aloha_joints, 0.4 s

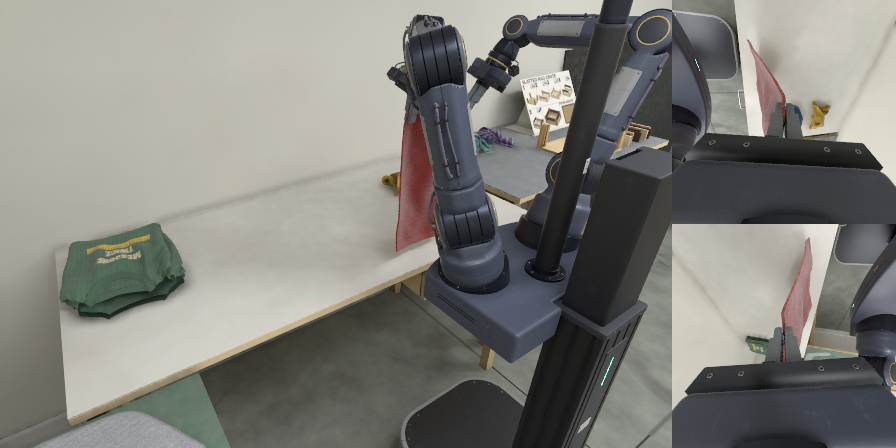R joints 4 -6 15 101 7 70 93, 382 -143 1260, 23 47 -85, -97 -1 -26, 3. L joints -35 6 4 95 -22 78 130, 383 77 1263, 26 -8 -96, 97 0 26, 3. Torso joints 592. Base. Camera -456 839 1589, 74 -46 -50, -54 -84 -3
[-0.609, 0.100, 0.074, 1.658, -0.383, 1.353, 2.273, 0.03, 0.063, -0.096, 0.267, 1.764, 0.130, 1.219, 1.630, 0.03, 0.592, 0.000, 0.000, 0.000]

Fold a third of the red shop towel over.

[-0.609, 0.100, 0.073, 1.658, -0.384, 1.351, 2.273, 0.00, 0.063, -0.094, 0.267, 1.762, 0.129, 1.219, 1.637, 0.00, 0.592, -0.028, -0.009, -0.002]
